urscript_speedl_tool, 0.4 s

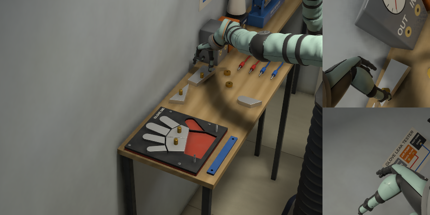R 294 614 1605, -90 -17 -41, -42 5 91, 81, tips 13 -10 103, 18 89 104, 3 89 105. L 139 1040 1643, -16 97 -16, 71 0 -71, 45, tips 13 0 105, 13 -79 105, 5 -36 62. Base. Camera 1096, -1 60 80, 100 2 0

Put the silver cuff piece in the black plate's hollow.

speedl(in_tool([0.000, 0.000, 0.000, 0.00, 0.00, 0.00]), a=5) # right
rq_move(0) # right
set_thumb([0.000, 0.000, 0.000]) # right
set_index([0.000, 0.000, 0.000]) # right
set_middle([0.000, 0.000, 0.000]) # right
speedl(in_tool([0.004, -0.001, 0.027, 0.00, 0.00, 0.00]), a=5) # left
rq_move(112) # left
set_thumb([0.000, 0.000, 0.000]) # left
set_index([0.000, 0.000, 0.000]) # left
set_middle([0.000, 0.000, 0.000]) # left
set_base([0.000, 0.000, 0.000])
